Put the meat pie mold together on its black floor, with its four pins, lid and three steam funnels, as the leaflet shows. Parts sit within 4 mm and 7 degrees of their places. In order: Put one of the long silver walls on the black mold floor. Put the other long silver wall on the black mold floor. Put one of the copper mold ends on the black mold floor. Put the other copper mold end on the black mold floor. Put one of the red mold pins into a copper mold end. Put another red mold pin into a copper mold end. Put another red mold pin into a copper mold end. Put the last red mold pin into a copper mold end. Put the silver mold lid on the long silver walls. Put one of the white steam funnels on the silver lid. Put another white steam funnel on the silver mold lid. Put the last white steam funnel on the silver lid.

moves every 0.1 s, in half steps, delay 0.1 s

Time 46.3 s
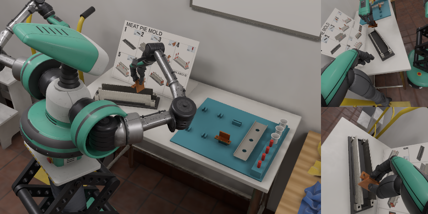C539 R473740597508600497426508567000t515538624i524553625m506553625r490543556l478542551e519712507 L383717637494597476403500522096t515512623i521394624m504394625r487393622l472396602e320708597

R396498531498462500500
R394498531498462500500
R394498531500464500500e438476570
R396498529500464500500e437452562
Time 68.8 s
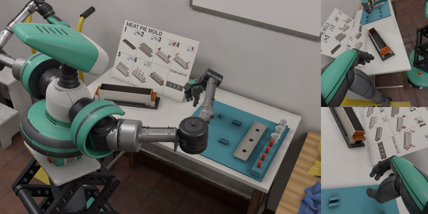C539 R535748570500600503457497590026t515527625i524568625m506568625r490540566l478539559e526702467 L383717637494597476403500522096t515512623i521394624m504394625r487393622l472396602e320708597

R565498458500536500500e493492461
R565498458500536500500e493494466
R563498458500538500500
R562500456498538500500
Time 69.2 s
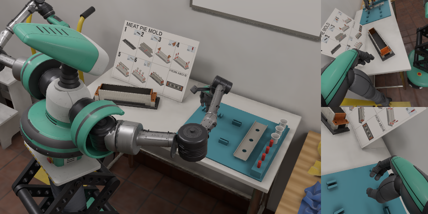C539 R551748560500600502487498599026t515527625i524568625m506568625r490540566l478539559e524701458 L383717637494597476403500522096t515512623i521394624m504394625r487393622l472396602e320708597

R564500456498538500500
R565500458500538500500
R563500460500538500500
R563498458500538500500
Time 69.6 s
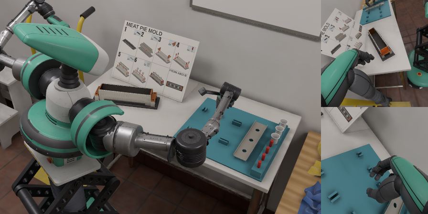C539 R563748552500600502513498599026t515527625i524568625m506568625r490540566l478539559e523701452 L383717637494597476403500522096t515512623i521394624m504394625r487393622l472396602e320708597

R563498458500538500500e495494486
R563500458498538500500e497490494
R565500458498538500500e498492496
R563500458500538500500
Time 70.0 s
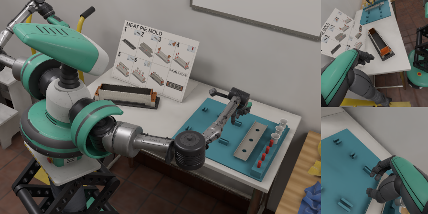C539 R579748542500600502544499590026t515527625i524568625m506568625r490540566l478539559e522700450 L383717637494597476403500522096t515512623i521394624m504394625r487393622l472396602e320708597

R563500458500538500500
R563498458498538500500
R563500458498538500500
R563500458498536500500
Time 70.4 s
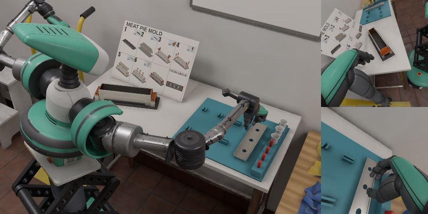C539 R593748532499600501567499574026t515527625i524568625m506568625r490540566l478539559e522700450 L383717637494597476403500522096t515512623i521394624m504394625r487393622l472396602e320708597

R563500458500536500500
R561498461500536498500
R557500463498534498500e506488526
R540508474498524500500e504492522
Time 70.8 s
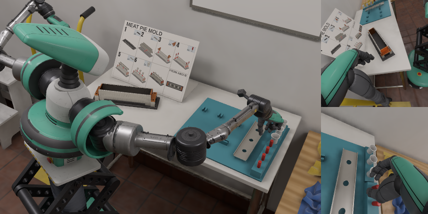C539 R607748523499600501585500553026t515527625i524568625m506568625r490540566l478539559e523700454 L383717637494597476403500522096t515512623i521394624m504394625r487393622l472396602e320708597

R521512486500514498500
R508514495
hold
R500498500500500500500
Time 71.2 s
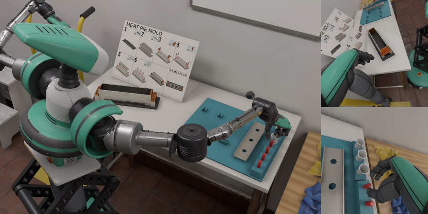C539 R612750520500600501591500542026t515527625i524568625m506568625r490540566l478539559e524699457 L383717637494597476403500522096t515512623i521394624m504394625r487393622l472396602e320708597

hold
R500502500
R502518500
R504534500
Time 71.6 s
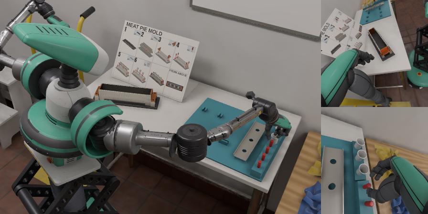C539 R613750520500600501591500541026t515527625i524568625m506568625r490540566l478539559e524699457 L383717637494597476403500522096t515512623i521394624m504394625r487393622l472396602e320708597

R504538500500500498500
R502534500
R500520500
R500506500
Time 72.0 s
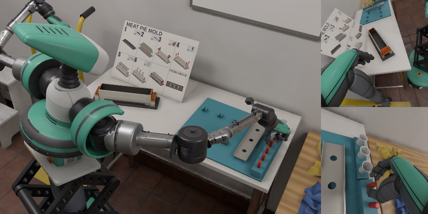C539 R613758520500600501591499542026t515527625i524568625m506568625r490540566l478539559e524702457 L383717637494597476403500522096t515512623i521394624m504394625r487393622l472396602e320708597

hold
Rt500505500i500498500m500498500
Rt500507500i500495500m500496500
hold
Rt500506500i500495500m500496500
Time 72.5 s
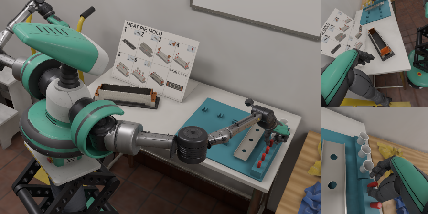C539 R613759520500600501591499542023t515529625i524567625m506567625r490540566l478539559e524702457 L383717637494597476403500522096t515512623i521394624m504394625r487393622l472396602e320708597

Rt500505500i500495500m500496500
Rt500500499i500495500m500496500
Rt500499499i500495500m500496500
Ri500495500m500496500
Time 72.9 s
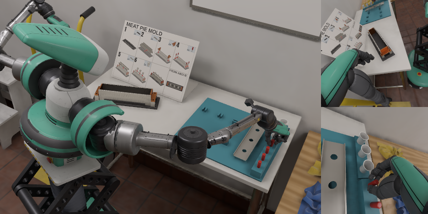C539 R613759520500600501591499542011t515534625i524559625m506561625r490540566l478539559e524702457 L383717637494597476403500522096t515512623i521394624m504394625r487393622l472396602e320708597

Ri500495500m501496500
Ri500495500m500495500
Rt500501500i500499500m500500499
Rt501506499i499499499m500499499r500500498l500500499
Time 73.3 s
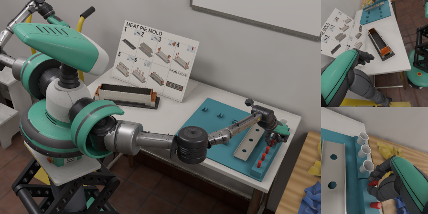C539 R613759520500600501591499542008t515532624i524553626m506557626r490540566l478539559e524702457 L383717637494597476403500522096t515512623i521394624m504394625r487393622l472396602e320708597

Rm500500499r500500497l501500498
R500492500t500505499i500499500m500498500l501500497
R500482500i500498499m500497499r500500497
R500466498l500501498
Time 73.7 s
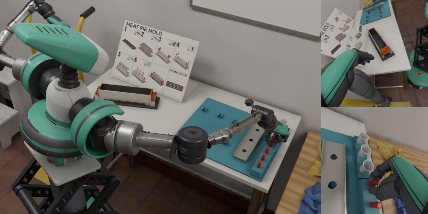C539 R613758520500600501591499542007t516534624i523553625m506558625r490540564l479539557e524702457 L383717637494597476403500522096t515512623i521394624m504394625r487393622l472396602e320708597

R498450498r500501498
R490432503500498500500
R481424510500496500500
R460438522500494502500e493474485
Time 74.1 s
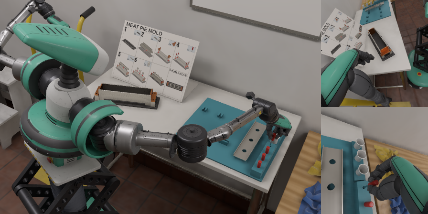C539 R613748520501600501591499542006t515534624i524552625m506557625r490541561l479540555e524699456 L383717637494597476403500522096t515512623i521394624m504394625r487393622l472396602e320708597

R441460533500490502500
R423482541500486500500t500505499i500499500l500500499
R412494546500484500500m500496499r499500499
R406500548500484502500r499501498
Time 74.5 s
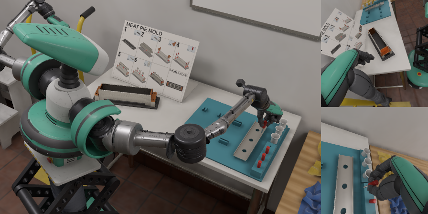C539 R601738526501600501587499548006t515534624i524553625m506557625r490541561l479540555e522696451 L383717637494597476403500522096t515512623i521394624m504394625r487393622l472396602e320708597

R406500550500484502500i499498500l500500499e495498484
R406500550500482502500e497494490
R406500550500482502500e497494494
R406500550500484502500e500496500
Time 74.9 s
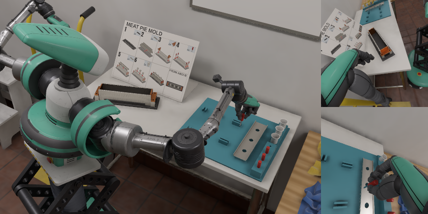C539 R580738537501600501581499559006t515534624i523552625m507557626r490542559l478540554e520696447 L383717637494597476403500522096t515512623i521394624m504394625r487393622l472396602e320708597

R406498550500484500500e501494506
R406500550500482500500e503492512
R406500550500482502500e505494516
R406500550500484502500e506490522
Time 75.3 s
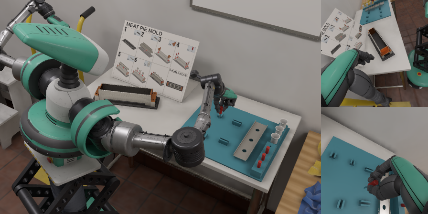C539 R559738548501600501573499569006t515534625i523552625m507557626r490542559l478540554e520694448 L383717637494597476403500522096t515512623i521394624m504394625r487393622l472396602e320708597

R406500550500484502500e508490527
R406498550500484500500e509488533
R406500550500484500500e508482541
R406500550500482502500
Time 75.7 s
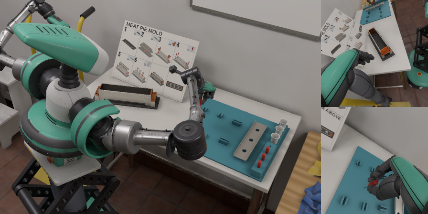C539 R541738557500600501565499576006t515534625i523552625m507557626r490542559l478540554e522692453 L383717637494597476403500522096t515512623i521394624m504394625r487393622l472396602e320707597

R406500550500482502500
R406498550502484500500
R406500550502484500500e503482560
R406500550500484502500e500476564
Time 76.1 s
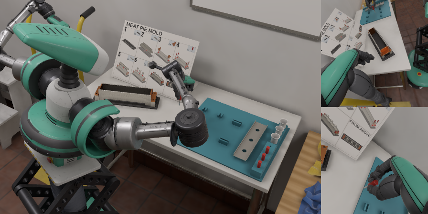C539 R521738568500600501555499584006t515534625i523552625m507557626r490542559l478540554e524689464 L383717637494597476403500522096t515512623i521394624m504394625r487393622l472396602e320708597

R406498550500484502500
R406498550502482500500
R406500550502482500500
R406500550500484500500e487486575
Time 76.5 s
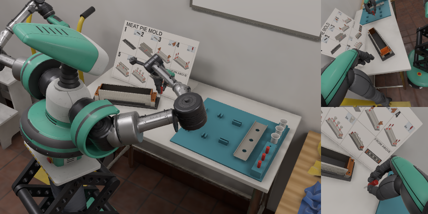C539 R498738581500600501542499591006t515534625i523552625m507557626r490542559l478540554e523685479 L383717637494597476403500522096t515512623i521394624m504394625r487393622l472396602e320708597

R406500550500484500500e479486580
R404498551502484502500e473486579
R404498549502484502500
R406498548502484500500
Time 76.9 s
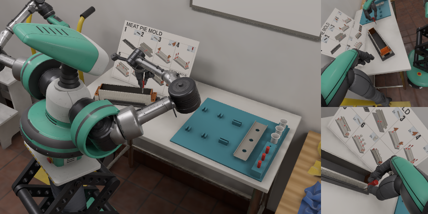C539 R477738592499600501531499595006t515534625i523552625m507557626r490542559l478540554e519682497 L383717637494597476403500522096t515512623i521394624m504394625r487393622l472396602e320708597

R406500548500484500500
R406500550500482500500e454498574
R406500550502482502500e452496567
R406498548502484502500
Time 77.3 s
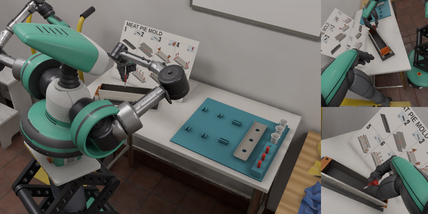C539 R456738603499600501519499598006t515534625i523552625m507557626r490542559l478540554e510681514 L383717637494597476403500522096t515512623i521394624m504394625r487393622l472396602e320708597

R406498548502484500500
R408500548502484500500
R416502544502484500500
R448502527t499506498i500499499m499496498e460502530
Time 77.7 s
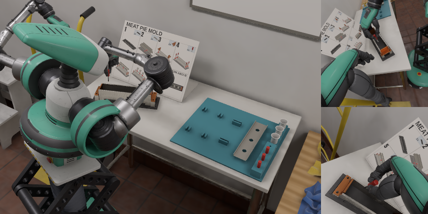C539 R438738612499600501508499600006t515534625i523552625m507557626r490542559l478540554e497682529 L383717637494597476403500522096t515512623i521394624m504394625r487393622l472396602e320708597

hold
R502498500502500502500
hold
R500502500
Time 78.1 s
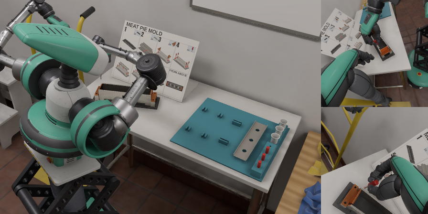C539 R429739617499600502502498600005t515534624i523552625m506557625r490542559l478540554e492683533 L383717637494597476403500522096t515512623i521394624m504394625r487393622l472396602e320708597

R489518507500498500500e495522510 Le500498500
R479534512500496500500e490540521
R483542510e493540517
R494540503e501538510
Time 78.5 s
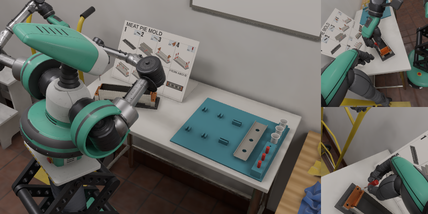C539 R427742618498600502501498600005t515534624i523552625m506557625r490542559l478540554e491687535 L383717637494597476403500522096t515512623i521394624m504394625r487393622l472396602e320708597

R500524498e504524504
hold
hold
hold
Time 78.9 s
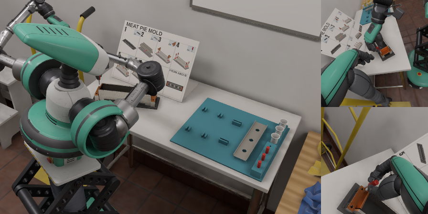C539 R426748619498600502500498600005t515534624i523552625m506557625r490542559l478540554e491692536 L383717637494597476403500522096t515512623i521394624m504394625r487393622l472396602e320708597

R500504498502500498500e500508502
R500508496502500496500e502516502
R499508494503500494500e502516502
R497508492e500512502
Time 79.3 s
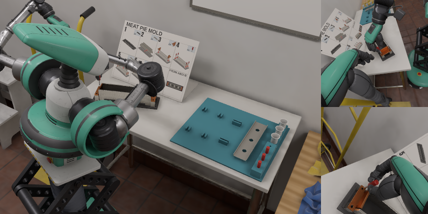C539 R426748618499600503500497600005t515534624i523552625m506557625r490542559l478540554e491694536 L383717637494597476403500522096t515512623i521394624m504394625r487393622l472396602e320708597

R497508494502500496500e502508500
R500506498
R500506500
R500504500e504518500
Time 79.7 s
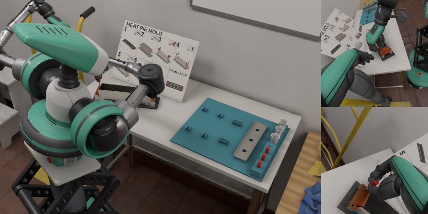C539 R426750617503600504500496600005t515534624i523552625m506557625r490542559l478540554e491696537 L383717637494597476403500522096t515512623i521394624m504394625r487393622l472396602e320708597

R500506500e506526499
R502506500e504522500
R502510500
R500512500
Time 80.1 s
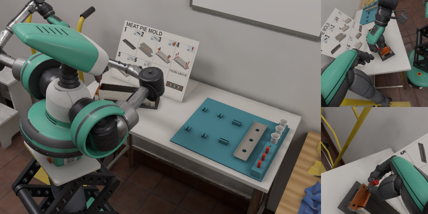C539 R426751617502600505500495600005t515535624i523552625m506557625r490542559l478540554e492700537 L383717637494597476403500522096t515512623i521394624m504394625r487393622l472396602e320708597

R500512500
R502510500
R502508500
hold
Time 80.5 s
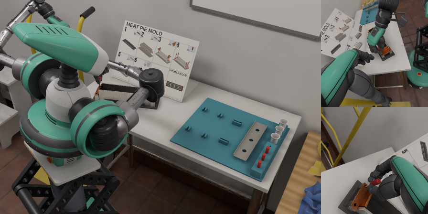C539 R426753617503600504500496600005t515535624i523552625m506557625r490542559l478540554e492701537 L383717637494597476403500522096t515512623i521394624m504394625r487393622l472396602e320707597

hold
hold
R498496498502500500500
R498496496506500499500
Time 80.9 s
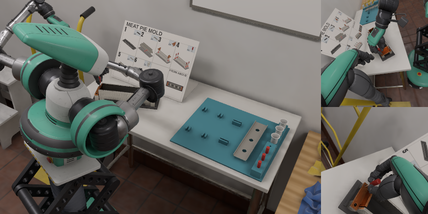C539 R426754617503600504500496600005t515535624i523552625m506557625r490542559l478540554e492701537 L383717637494597476403500522096t515512623i521394624m504394625r487393622l472396602e320707597

R498496496508500499500
R500496498508500499500e506514497
R500500500e504524500
R500504498e502522500
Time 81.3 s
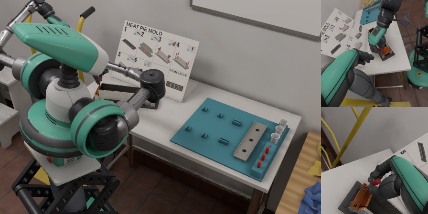C539 R426753617503600509500491600005t515535624i523552625m506557625r490542559l478540554e493702536 L383717637494597476403500522096t515512623i521394624m504394625r487393622l472396602e320707597

R500504500e500512500
R500504500
R500506500
R500508500
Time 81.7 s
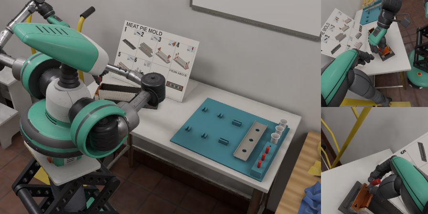C539 R426754617503599510500490600005t515535624i523552625m506557625r490542559l478540554e493705536 L383717637494597476403500522096t515512623i521394624m504394625r487393622l472396602e320707597

R500508500
R500508498
hold
hold
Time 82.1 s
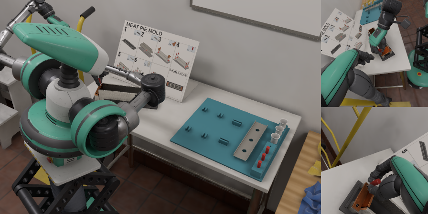C539 R426756617503599510500490600005t515535624i523552625m506557625r490542559l478540554e493706536 L383717637494597476403500522096t515512623i521394624m504394625r487393622l472396602e320707597

hold
R500506500
R500510500e500520500
R500512500e500530500
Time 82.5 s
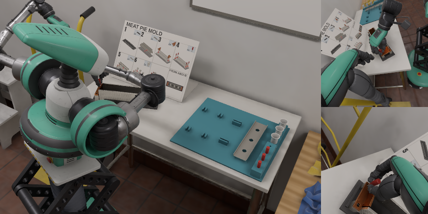C539 R426757617503599510500490600005t515535624i523552625m506557625r490542559l478540554e493707536 L383717637494597476403500522096t515512623i521394624m504394625r487393622l472396602e320707597

R502512500e502526498
R502512500e500516498
R500510500t500504499
R500506500t500501500i500499500m500499500
